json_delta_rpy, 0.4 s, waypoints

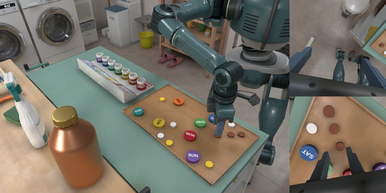R 481 -73 44, -1 1 -100, 92 38 -1, 37. L 446 243 235, 0 0 -100, 0 -100 0, 110. Base. Camera 1046 -31 596, -69 -38 -62, -45 89 -5

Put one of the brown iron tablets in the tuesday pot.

{"right": {"position": {"x": 4.2, "y": 7.5, "z": -4.9}, "rotation": {"roll": 0.2, "pitch": -0.3, "yaw": 0.0}}, "left": {"position": {"x": 0.0, "y": -0.1, "z": -0.1}}, "base": {"forward": -0.1, "left": 0.0, "turn_left": 0.0}}
